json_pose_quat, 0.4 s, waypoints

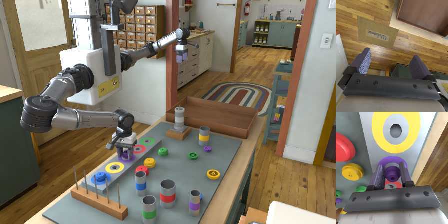R 356 -313 877, 0 0 -100, -100 -10 0, 37. L 345 517 1136, 0 0 -100, 0 -100 0, 94. Base. Camera 878 -1160 1513, -32 86 -40, 93 36 0
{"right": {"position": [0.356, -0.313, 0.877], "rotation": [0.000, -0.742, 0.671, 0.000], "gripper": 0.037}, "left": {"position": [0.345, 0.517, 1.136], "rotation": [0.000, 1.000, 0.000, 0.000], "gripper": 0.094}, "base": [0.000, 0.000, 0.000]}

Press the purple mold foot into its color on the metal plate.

{"right": {"position": [0.356, -0.313, 0.861], "rotation": [0.001, -0.741, 0.671, -0.002], "gripper": 0.026}, "left": {"position": [0.345, 0.517, 1.135]}}
